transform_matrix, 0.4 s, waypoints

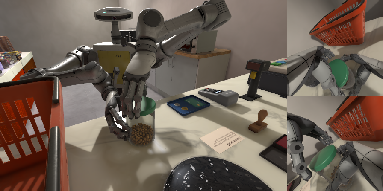R 573 308 77, 9 93 -35, 100 -10 0, 104, tips 8 -15 130, 25 117 132, 7 117 133, -11 118 129. L 575 309 140, 0 0 -100, -100 0 0, 104, tips 8 17 129, 25 -119 131, 7 -120 132, -11 -120 127. Camera 930 447 349, -85 -27 -44, -29 96 -3
right matrix: 0.033 0.995 0.093 0.573 0.347 -0.099 0.933 0.308 0.937 0.001 -0.349 0.077; gripper: 0.104; thumb: 0.008 -0.015 0.130; index: 0.025 0.117 0.132; middle: 0.007 0.117 0.133; ring: -0.011 0.118 0.129
left matrix: 0.000 -1.000 -0.002 0.575 -1.000 0.000 -0.001 0.309 0.001 0.002 -1.000 0.140; gripper: 0.104; thumb: 0.008 0.017 0.129; index: 0.025 -0.119 0.131; middle: 0.007 -0.120 0.132; ring: -0.011 -0.120 0.127

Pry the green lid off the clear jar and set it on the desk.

right matrix: 0.034 0.995 0.096 0.574 0.346 -0.102 0.933 0.315 0.938 0.001 -0.348 0.074; thumb: 0.008 -0.015 0.131
left matrix: 0.000 -1.000 -0.001 0.575 -1.000 0.000 -0.001 0.309 0.001 0.001 -1.000 0.135; middle: 0.007 -0.119 0.132
